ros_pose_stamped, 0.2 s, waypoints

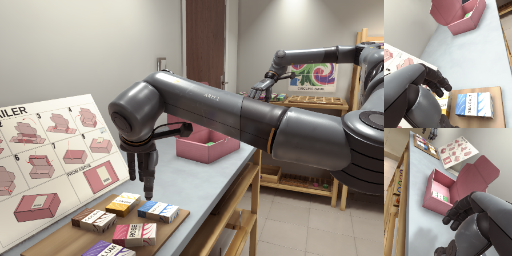R 503 -373 1014, 7 12 -99, 50 86 14, 40, tips 16 19 124, 26 75 125, 6 75 124, -15 75 120. L 539 450 966, 4 -5 -100, -61 79 -6, 66, tips 17 -6 123, 27 -87 125, 6 -88 125, -16 -89 121. Base. Camera 173 938 1240, 45 -86 -24, -89 -46 -1
right_pose: {position: {x: 0.5026, y: -0.3726, z: 1.0141}, orientation: {x: 0.260, y: 0.963, z: 0.068, w: 0.019}}
right_gripper: {position: 0.0398}
right_thumb: {thumb_x: 0.0163, thumb_y: 0.0186, thumb_z: 0.1235}
right_index: {index_x: 0.0261, index_y: 0.0750, index_z: 0.1248}
right_middle: {middle_x: 0.0056, middle_y: 0.0748, middle_z: 0.1244}
right_ring: {ring_x: -0.0151, ring_y: 0.0751, ring_z: 0.1205}
left_pose: {position: {x: 0.5392, y: 0.4498, z: 0.9659}, orientation: {x: -0.325, y: 0.945, z: -0.028, w: 0.009}}
left_gripper: {position: 0.0656}
left_thumb: {thumb_x: 0.0168, thumb_y: -0.0056, thumb_z: 0.1233}
left_index: {index_x: 0.0273, index_y: -0.0873, index_z: 0.1249}
left_middle: {middle_x: 0.0056, middle_y: -0.0880, middle_z: 0.1248}
left_ring: {ring_x: -0.0163, ring_y: -0.0886, ring_z: 0.1209}
base: {forward: 0.0000, left: 0.0000, turn_left: 0.000}

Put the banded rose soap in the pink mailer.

right_pose: {position: {x: 0.5025, y: -0.3727, z: 1.0141}, orientation: {x: 0.260, y: 0.963, z: 0.067, w: 0.019}}
right_gripper: {position: 0.0400}
right_thumb: {thumb_x: 0.0162, thumb_y: 0.0187, thumb_z: 0.1235}
right_index: {index_x: 0.0262, index_y: 0.0750, index_z: 0.1248}
right_middle: {middle_x: 0.0056, middle_y: 0.0749, middle_z: 0.1244}
right_ring: {ring_x: -0.0152, ring_y: 0.0744, ring_z: 0.1204}
left_pose: {position: {x: 0.5257, y: 0.4978, z: 0.9588}, orientation: {x: -0.283, y: 0.959, z: -0.024, w: 0.007}}
left_gripper: {position: 0.0658}
left_thumb: {thumb_x: 0.0169, thumb_y: -0.0055, thumb_z: 0.1233}
left_index: {index_x: 0.0272, index_y: -0.0875, index_z: 0.1248}
left_middle: {middle_x: 0.0056, middle_y: -0.0882, middle_z: 0.1248}
left_ring: {ring_x: -0.0166, ring_y: -0.0877, ring_z: 0.1209}
